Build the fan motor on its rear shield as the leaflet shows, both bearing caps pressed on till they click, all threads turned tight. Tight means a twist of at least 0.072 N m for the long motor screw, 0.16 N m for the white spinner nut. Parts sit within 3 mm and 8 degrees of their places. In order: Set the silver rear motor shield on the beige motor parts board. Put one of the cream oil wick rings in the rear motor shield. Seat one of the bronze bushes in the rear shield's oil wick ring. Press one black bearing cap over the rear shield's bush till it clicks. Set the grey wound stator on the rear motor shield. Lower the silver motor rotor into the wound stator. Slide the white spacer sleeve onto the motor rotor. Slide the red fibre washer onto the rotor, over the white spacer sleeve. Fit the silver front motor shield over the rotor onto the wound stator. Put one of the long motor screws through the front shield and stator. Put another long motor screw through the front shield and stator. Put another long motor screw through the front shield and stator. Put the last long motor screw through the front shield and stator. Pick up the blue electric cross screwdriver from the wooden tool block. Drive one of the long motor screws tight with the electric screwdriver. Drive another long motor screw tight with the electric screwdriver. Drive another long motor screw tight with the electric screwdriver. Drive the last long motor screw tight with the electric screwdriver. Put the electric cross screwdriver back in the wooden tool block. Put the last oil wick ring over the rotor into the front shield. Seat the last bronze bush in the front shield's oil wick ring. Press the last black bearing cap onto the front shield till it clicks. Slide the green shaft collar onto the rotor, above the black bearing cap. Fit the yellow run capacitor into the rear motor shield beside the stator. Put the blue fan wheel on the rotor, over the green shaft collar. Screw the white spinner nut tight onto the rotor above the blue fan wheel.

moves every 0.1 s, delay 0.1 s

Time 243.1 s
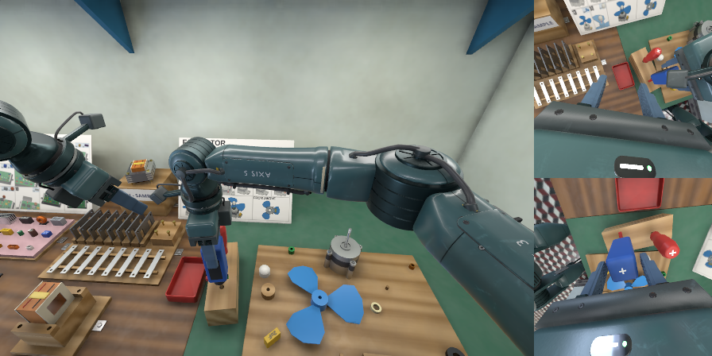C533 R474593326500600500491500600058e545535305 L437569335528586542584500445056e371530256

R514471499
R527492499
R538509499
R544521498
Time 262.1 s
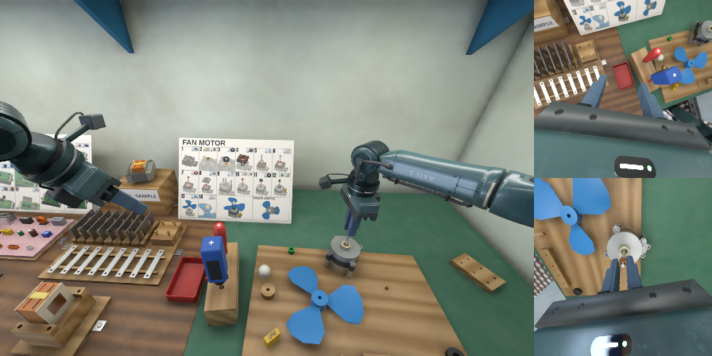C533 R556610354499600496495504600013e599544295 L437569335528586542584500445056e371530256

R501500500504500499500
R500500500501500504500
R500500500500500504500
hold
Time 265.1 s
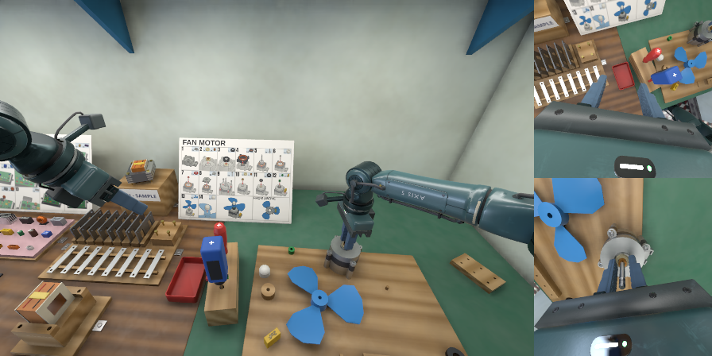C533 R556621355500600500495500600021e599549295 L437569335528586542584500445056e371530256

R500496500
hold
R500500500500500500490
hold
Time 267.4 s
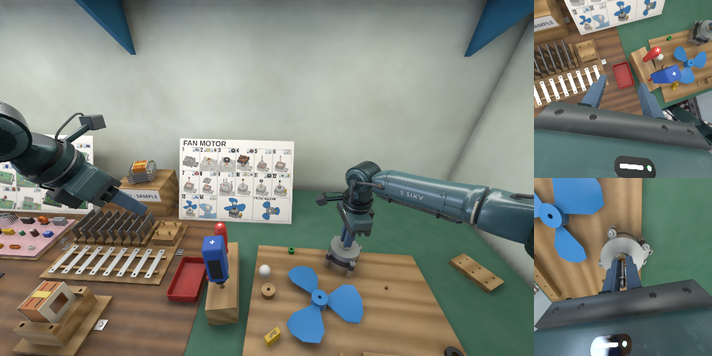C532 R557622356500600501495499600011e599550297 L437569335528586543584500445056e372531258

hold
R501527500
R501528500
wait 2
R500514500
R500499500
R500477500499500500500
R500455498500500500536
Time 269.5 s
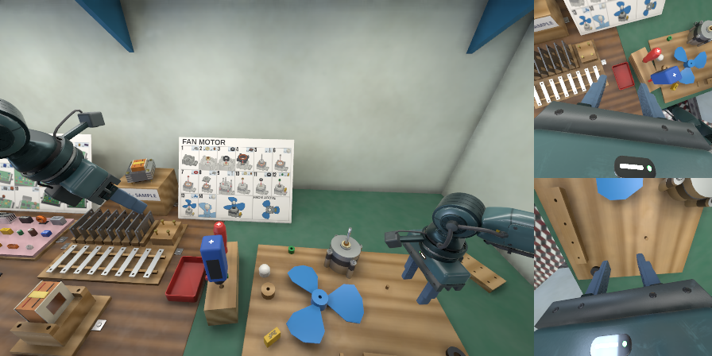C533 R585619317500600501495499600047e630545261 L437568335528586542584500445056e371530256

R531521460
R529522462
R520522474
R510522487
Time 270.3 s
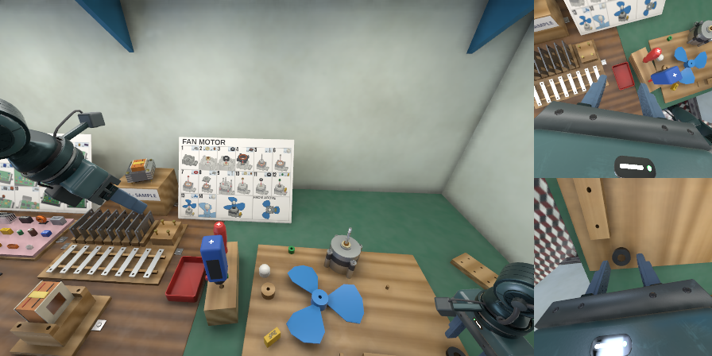C533 R600635297500600500494500600047e636546240 L437569335528586542584500445056e372530256

hold
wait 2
R500504499
R499508498
R499510498
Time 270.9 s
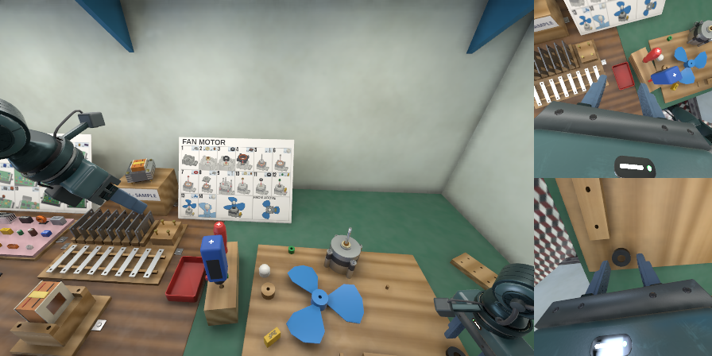C533 R600636297500600500494500600047e636547240 L437569335528586542584500445056e372530256

R500510499
R500508500
R500505500e499498505
hold
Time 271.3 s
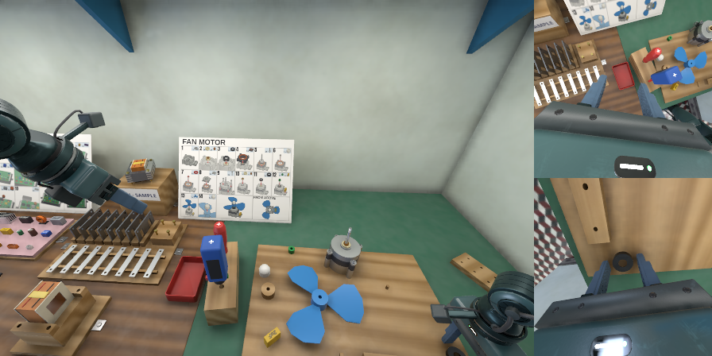C533 R600640296500600500494500600047e636547242 L437569335528586542584500445056e371530256

hold
hold
R500500500500500500479
hold
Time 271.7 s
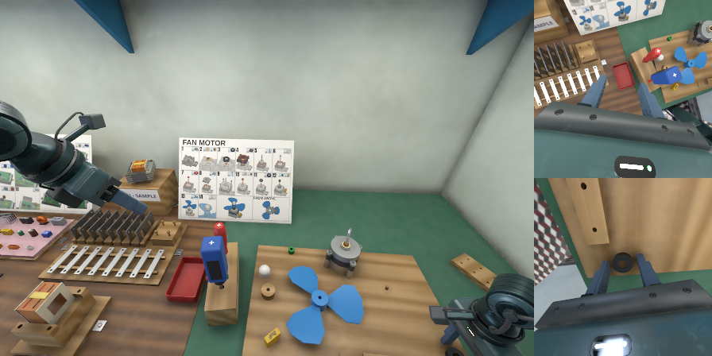C533 R600641296500600500495500600047e636548243 L437569335528586542584500445056e371530256

hold
hold
hold
hold
R500491499
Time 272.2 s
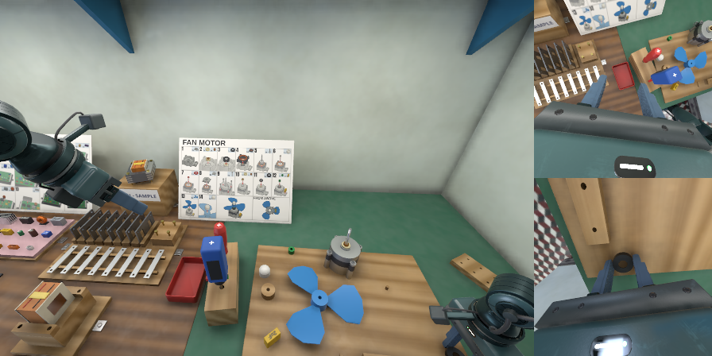C533 R600641296500600500495500600034e636548243 L437569335528586542584500445056e371530256

R500480500
R498472502
R495468506
R489470515
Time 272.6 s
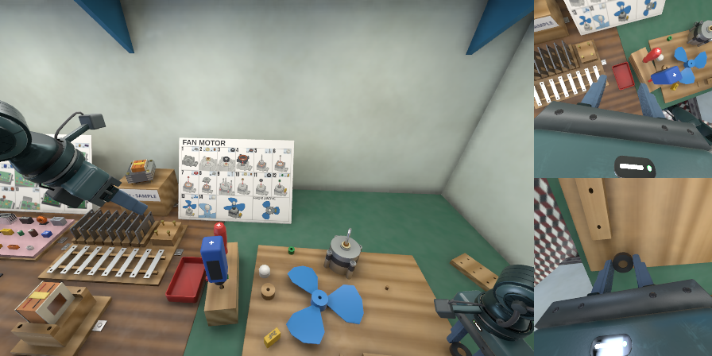C533 R599632297500600500495500600034e636545239 L437569335528586542584500445056e371530256

R482473524
R476477532
R472479538
R470480540
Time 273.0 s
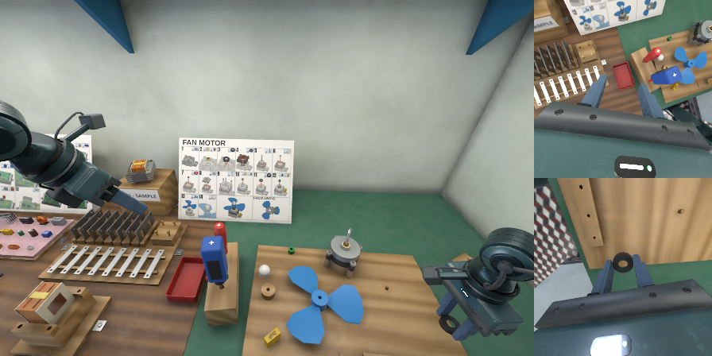C533 R593622306500600500495500600034e635545248 L437569335528586542584500445056e371530256

R470480539
R471480539e479494543
R471480539e478492539
R470479540e475493538
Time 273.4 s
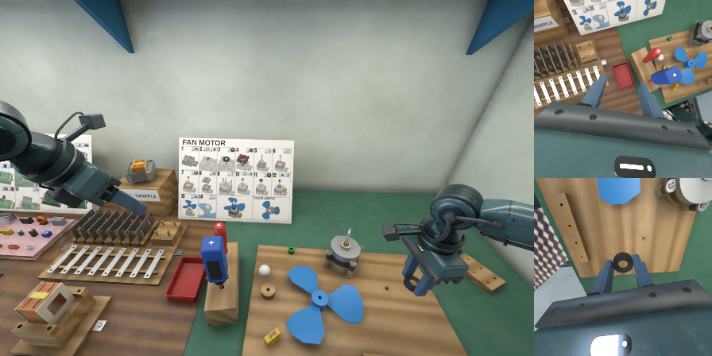C533 R579612325500600500495500600034e625543271 L437569335527586542584500445056e371530256

R470480539e472494537
R471481539e470494535
R471480539e467494533
R471481538e465492530
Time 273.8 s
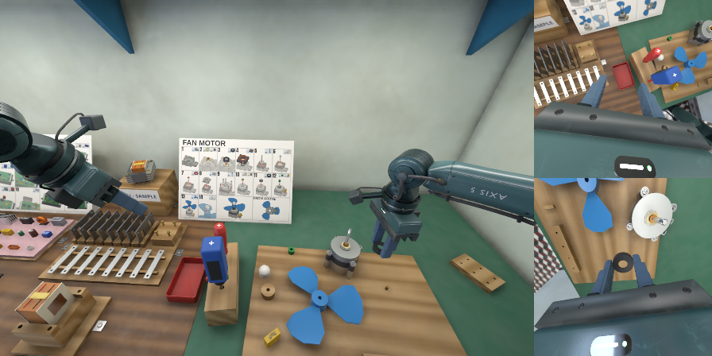C533 R567605340500600500495500600034e615541283 L437570335528586542584500445056e371530256

R474485535
R483498523
R492510511
R499513503
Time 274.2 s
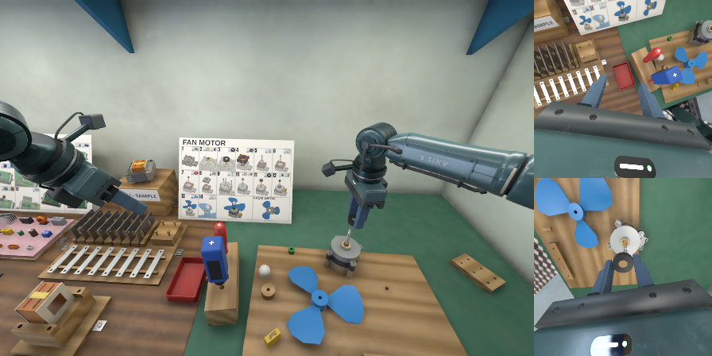C533 R557600354500600499495501600034e601540294 L437569335528586542584500445056e372530256

R500509501
R500505500
hold
hold
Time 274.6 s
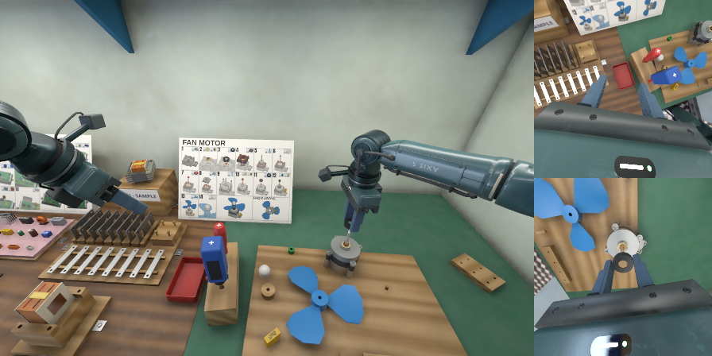C533 R556604355500600500495500600034e600541295 L437569335528586542584500445056e372530256

hold
hold
R500503499
R501508499
R501517499
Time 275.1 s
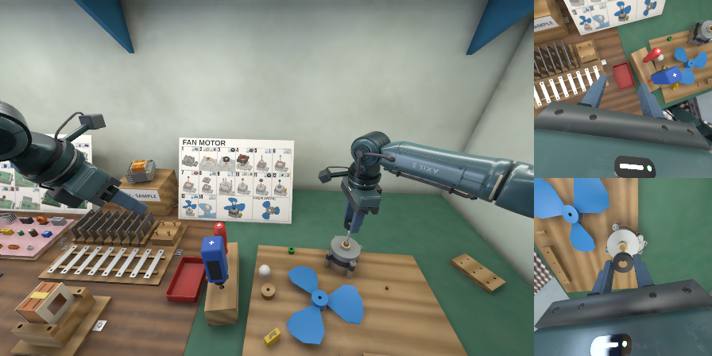C533 R556605355500600500495500600034e600541295 L437569335528586542584500445056e372530256

R500523500
R500526501
R500525501
R500520500
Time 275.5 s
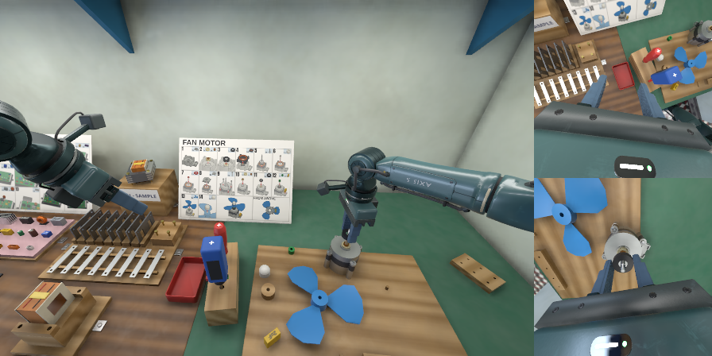C533 R556615354500600500495500600034e600545295 L437569335528586542584500445056e371530256

R500515500
R500509500
R500505500
hold
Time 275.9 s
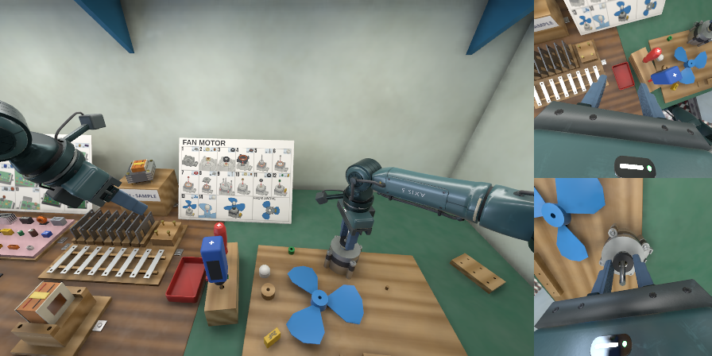C533 R556620354500600500495500600034e599549295 L437569335528586542584500445056e371530256

hold
R500500500
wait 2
R500501500501500494500
R499502499501500489500
R498504500501500490500
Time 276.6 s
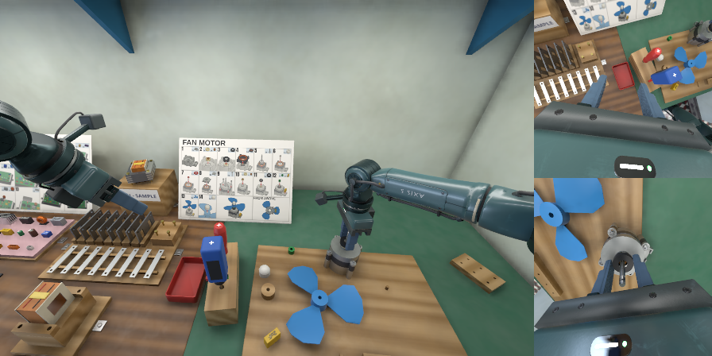C533 R556621354506600501495500600034e596548297 L437569335528586542584500445056e371530256

R500506500500500494500
R501504500500500497500
R501502500
R501501500500500501500
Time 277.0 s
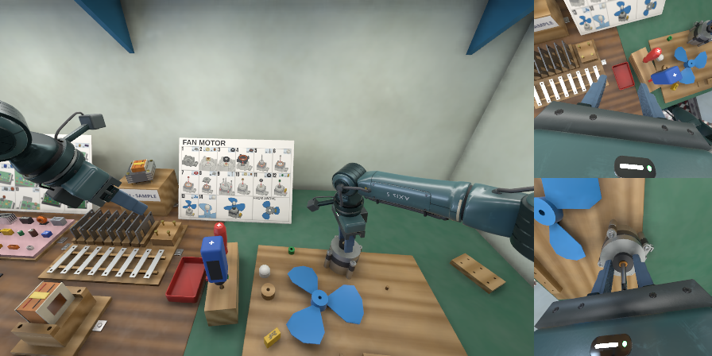C533 R556623354514599501495500600034e594549298 L437569335528586542584500445056e371530256

R501501500500500503500
R501501500499500508500
R501500500499500512500
R500500500500500509500
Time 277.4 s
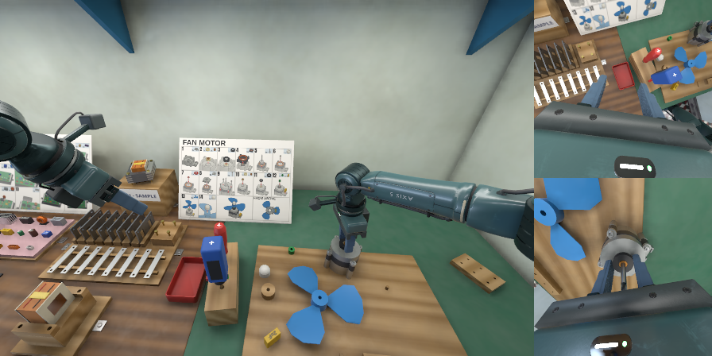C533 R556623354506600500495500600034e598550296 L437569335528586542584500445056e372530256

R499499500500500504510
R499500500500500501509
R500500500
hold
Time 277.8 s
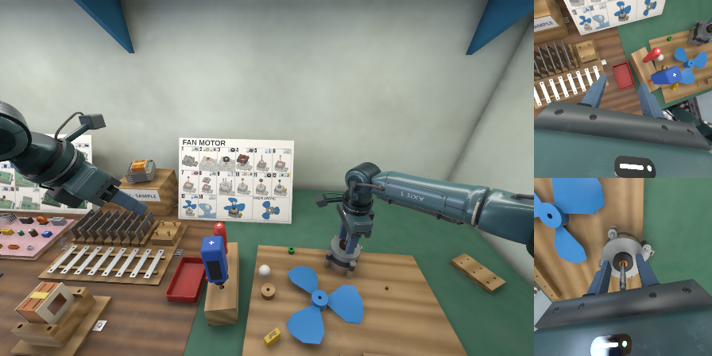C533 R556623354500600500495500600043e599550295 L437569335528586542584500445056e372530256

R500499500
R500494500
R500490500
R500492500
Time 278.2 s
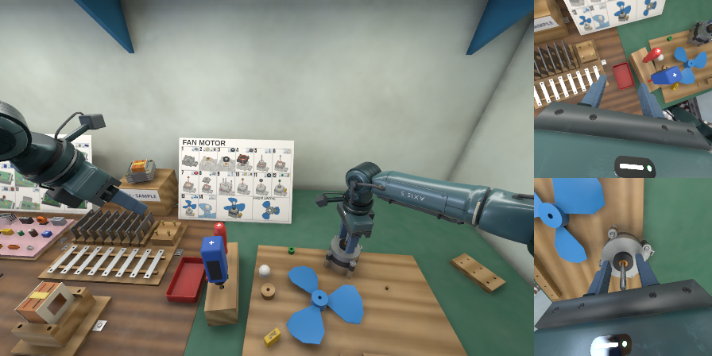C533 R556621354500600500495500600043e599549295 L437569335528586542584500445056e371530256

hold
hold
R500500500500500500478
hold
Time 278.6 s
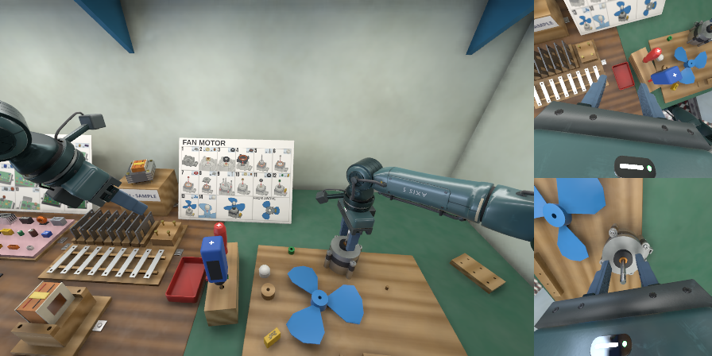C533 R556620354500600500495500600043e599549295 L437569335528586542584500445056e371530256

hold
hold
hold
hold
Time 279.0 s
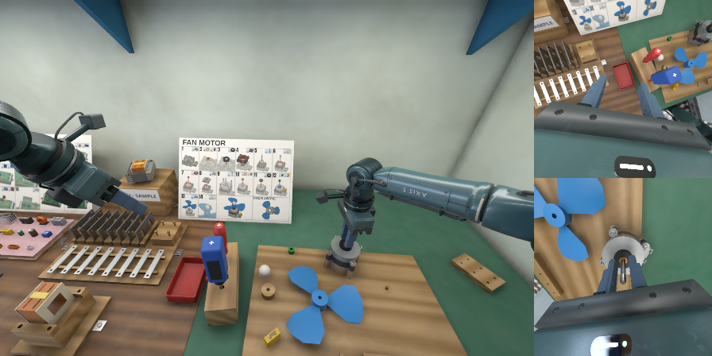C533 R556620354500600500495500600021e599549295 L437569335528586542584500445056e371530256

R500501500
R500504500
R500508500
R500509500
R500509500
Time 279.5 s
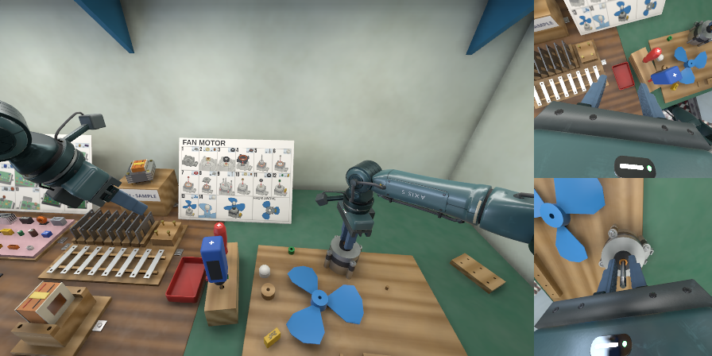C533 R556621354500600500495500600021e599550295 L437569335528586542584500445056e371530256

R500512500
R500516500
R500519500
R500522500
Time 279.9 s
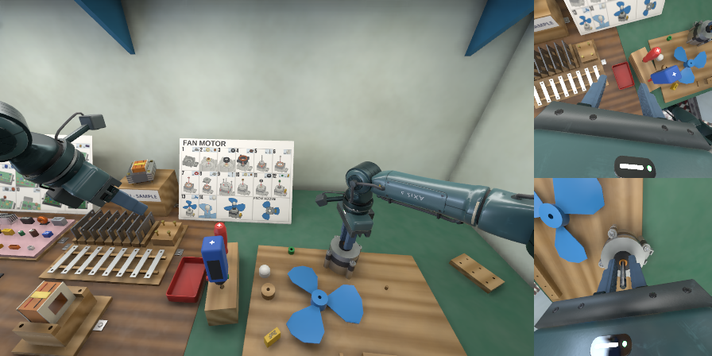C533 R556622355500600501495499600021e599550296 L437569335528586542584500445056e372530257

R500522500
hold
hold
R500510500
R500496500
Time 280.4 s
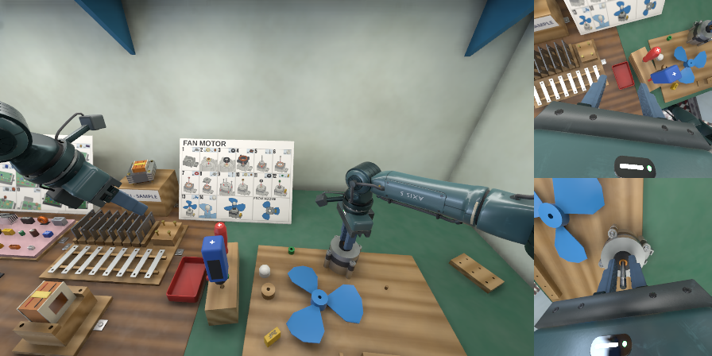C533 R556622355500600500495500600021e599550296 L437569335528586542584500445056e372531257

R500476500
R499457500500500500512
R495455500500501500500
R490467502500502501500
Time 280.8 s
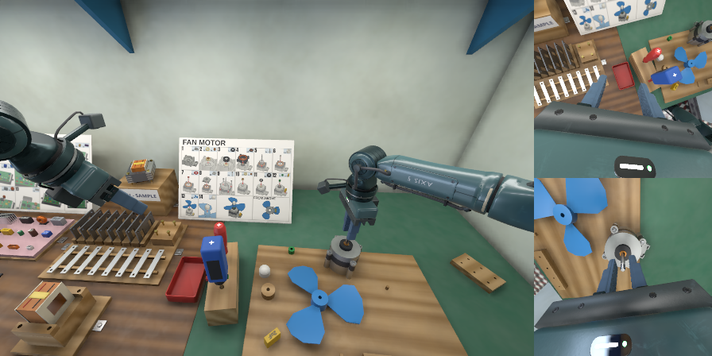C533 R556610355500600500495500600026e600546295 L437569335528586542584500445056e371530257

R478493507500504503500
R467516511500507505500
R460528512500508505500
R459530512501508505500
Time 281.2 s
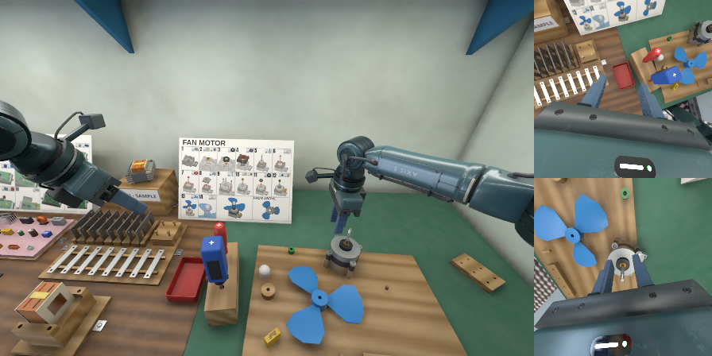C533 R543611358494600500504500600033e591547299 L437569335528586542584500445056e371530256

R460529512501508505500
R460529512501508506500
R461529512502508506500
R464529511502508505500
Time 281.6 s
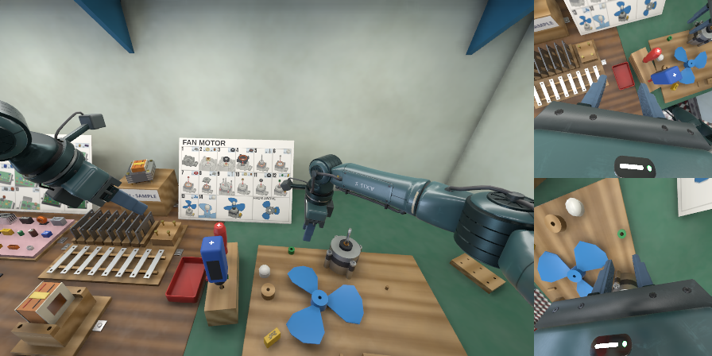C533 R528622363487599501515501599033e581553302 L437569335528586542584500445056e371530256

R476526508501505503500
R490523504
R499515501
R500509500
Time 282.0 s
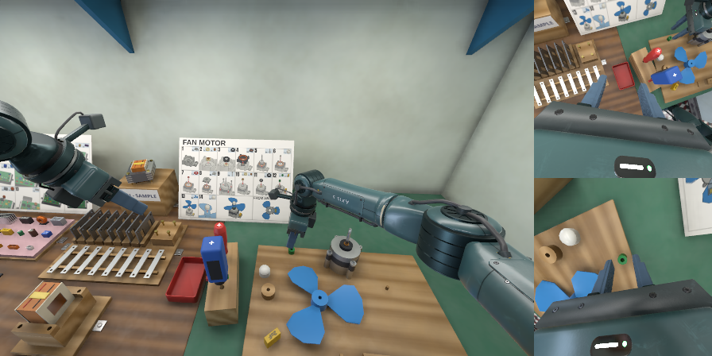C533 R519633365483599503521500598033e569560303 L437569335528586542584500445056e371530256

hold
hold
R500500500
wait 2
R500503499
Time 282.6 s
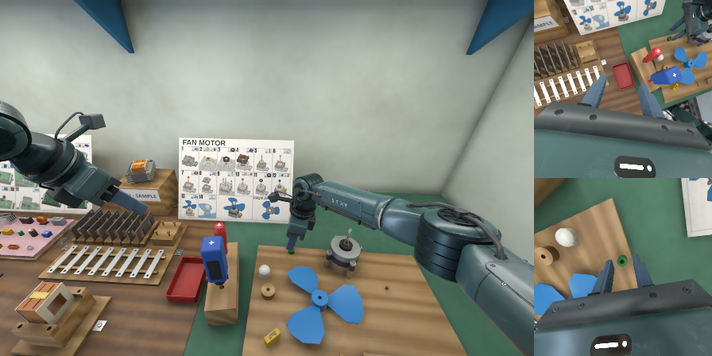C533 R519634365483599503521500598033e569561303 L437569335528586542584500445056e371530256

R500506498
R500511498
R500513499
R500513499
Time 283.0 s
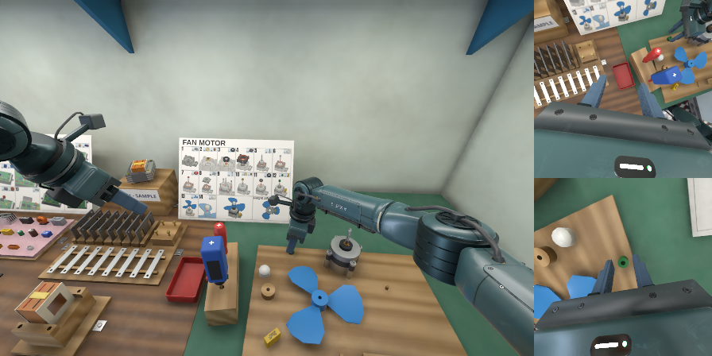C533 R519638365483599503521500598033e568563303 L437569335528586542584500445056e371530256

R500510499
R500507500
hold
R500501500
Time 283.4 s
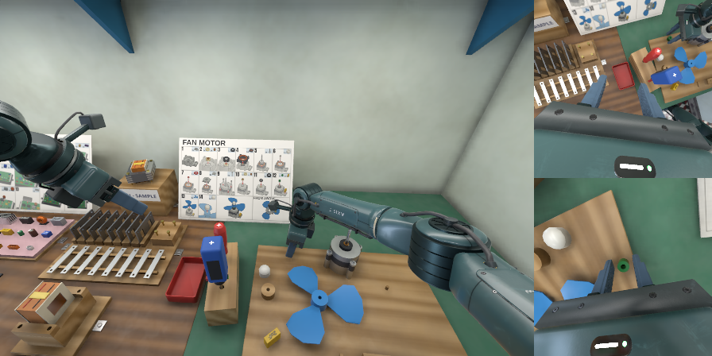C533 R519641364483599503521500598033e567564302 L437569335528586542584500445056e371530256

R501500500500500500478
hold
R500500500
hold
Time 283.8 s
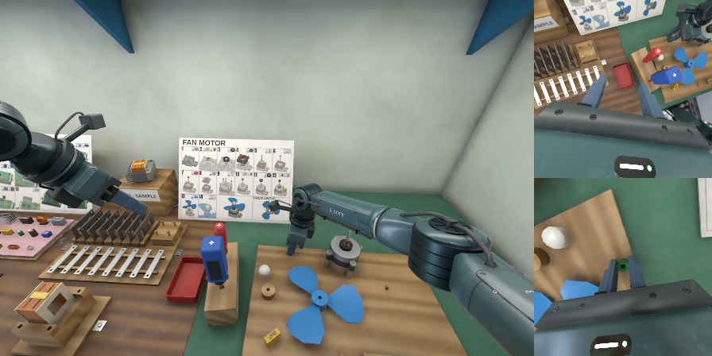C533 R519641364483599503521500598018e567564302 L437569335528586542584500445056e371530256

hold
R500500500501500500492
hold
hold
R500492500
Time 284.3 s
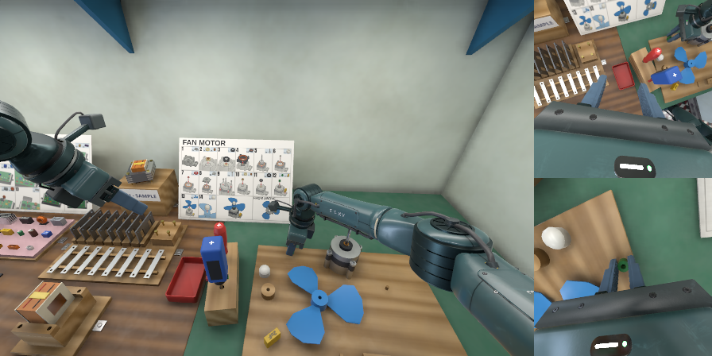C533 R519641364483598504521499598018e567564302 L437569335528586542584500445056e371530256

R500482500
R502473500
R505469498499500500500
R512467496
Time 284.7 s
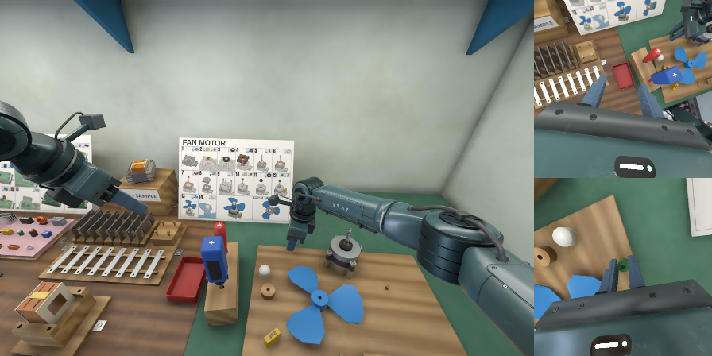C533 R519634364483598504521499598018e570561303 L437569335528586542584500445056e371530256

R520467494e528480498
R529469492e535480494
R535470490e538481491
R538471489
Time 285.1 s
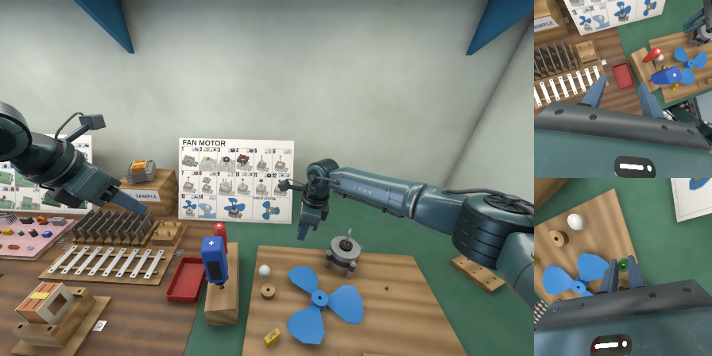C533 R528620362483598504521499598018e582553302 L437569335528586542584500445056e371530256

R538471490
R538470490
R537470489499500501500
R537472489
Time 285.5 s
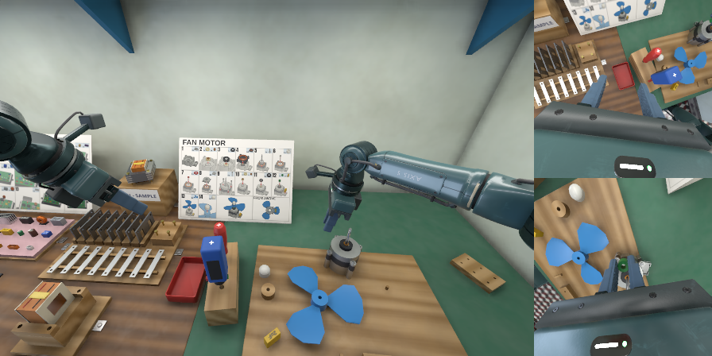C533 R544607358483598504521499598018e598546296 L437569335528586542584500445056e371530256

R534477491
R522493494
R510509498
R503513500
